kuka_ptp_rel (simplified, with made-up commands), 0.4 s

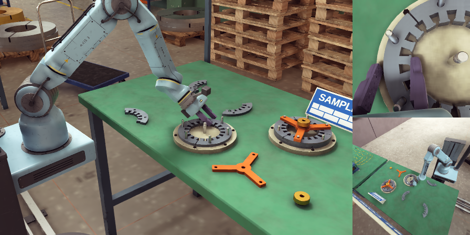R joints 39 40 12 121 -138 46 -40, 496 -348 32, 31 -69 -65, -90 -43 1, 42. Torso joints 498. Base. Camera -343 -1116 636, 59 66 -46, 74 -68 -2

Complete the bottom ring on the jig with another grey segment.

PTP_REL {A1 -0.07, A2 -1.28, A3 -0.13, A4 0.11, A5 1.42, A6 -0.96, A7 -0.94}
GRIP(53.3)
